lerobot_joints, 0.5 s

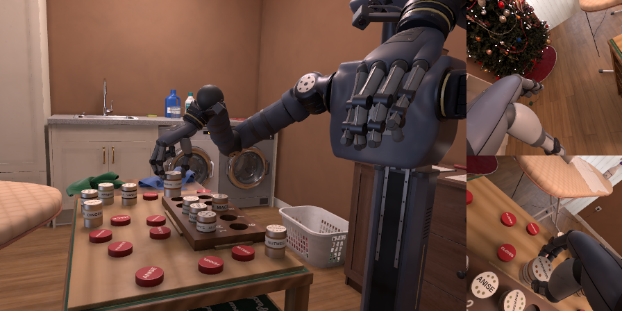R joints 30 49 -19 120 36 -95 44, 521 -313 148, 1 0 -100, 98 -21 1, 36, tips 15 20 124, 23 72 126, 5 71 126, -10 42 56, -22 42 51. L joints 87 53 -62 112 66 -93 53, 545 225 301, 0 0 -100, -100 0 0, 96, tips 15 12 123, 21 -106 124, 4 -106 125, -13 -107 122, -28 -104 102. Torso joints 632. Base. Camera 956 428 334, -64 -75 -16, -76 65 4
{"right_j1.pos": 30.4, "right_j2.pos": 49.2, "right_j3.pos": -19.3, "right_j4.pos": 120.2, "right_j5.pos": 36.3, "right_j6.pos": -95.2, "right_j7.pos": 44.3, "right_grip.pos": 38, "right_thumb_x.pos": 14.7, "right_thumb_y.pos": 20.5, "right_thumb_z.pos": 124.2, "right_index_x.pos": 23.1, "right_index_y.pos": 71.8, "right_index_z.pos": 125.5, "right_middle_x.pos": 4.9, "right_middle_y.pos": 71.4, "right_middle_z.pos": 125.5, "right_ring_x.pos": -10.1, "right_ring_y.pos": 42.0, "right_ring_z.pos": 56.1, "right_little_x.pos": -22.0, "right_little_y.pos": 41.9, "right_little_z.pos": 50.9, "left_j1.pos": 86.7, "left_j2.pos": 52.7, "left_j3.pos": -62.4, "left_j4.pos": 112.0, "left_j5.pos": 66.3, "left_j6.pos": -93.0, "left_j7.pos": 53.0, "left_grip.pos": 100, "left_thumb_x.pos": 15.1, "left_thumb_y.pos": 12.0, "left_thumb_z.pos": 123.1, "left_index_x.pos": 21.1, "left_index_y.pos": -105.7, "left_index_z.pos": 124.2, "left_middle_x.pos": 4.0, "left_middle_y.pos": -106.2, "left_middle_z.pos": 125.3, "left_ring_x.pos": -12.5, "left_ring_y.pos": -106.9, "left_ring_z.pos": 121.6, "left_little_x.pos": -28.1, "left_little_y.pos": -104.4, "left_little_z.pos": 102.2, "t1.pos": 631.8, "forward.pos": 0.0, "left.pos": 0.0, "turn_left.pos": 0.0}

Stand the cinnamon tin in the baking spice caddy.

{"right_j1.pos": 6.8, "right_j2.pos": 61.5, "right_j3.pos": -2.9, "right_j4.pos": 129.4, "right_j5.pos": 40.6, "right_j6.pos": -87.9, "right_j7.pos": 49.7, "right_grip.pos": 22, "right_thumb_x.pos": 19.6, "right_thumb_y.pos": 63.9, "right_thumb_z.pos": 106.3, "right_index_x.pos": 20.7, "right_index_y.pos": 48.5, "right_index_z.pos": 118.5, "right_middle_x.pos": 5.1, "right_middle_y.pos": 48.5, "right_middle_z.pos": 116.4, "right_ring_x.pos": -10.2, "right_ring_y.pos": 42.2, "right_ring_z.pos": 56.0, "right_little_x.pos": -21.6, "right_little_y.pos": 41.9, "right_little_z.pos": 50.8, "left_j1.pos": 86.7, "left_j2.pos": 52.6, "left_j3.pos": -62.5, "left_j4.pos": 111.9, "left_j5.pos": 66.3, "left_j6.pos": -92.9, "left_j7.pos": 52.9, "left_grip.pos": 100, "left_thumb_x.pos": 15.1, "left_thumb_y.pos": 12.0, "left_thumb_z.pos": 123.1, "left_index_x.pos": 21.1, "left_index_y.pos": -105.7, "left_index_z.pos": 124.2, "left_middle_x.pos": 4.0, "left_middle_y.pos": -106.2, "left_middle_z.pos": 125.3, "left_ring_x.pos": -12.5, "left_ring_y.pos": -106.9, "left_ring_z.pos": 121.6, "left_little_x.pos": -28.1, "left_little_y.pos": -104.4, "left_little_z.pos": 102.2, "t1.pos": 631.7, "forward.pos": -0.1, "left.pos": 0.0, "turn_left.pos": 0.0}
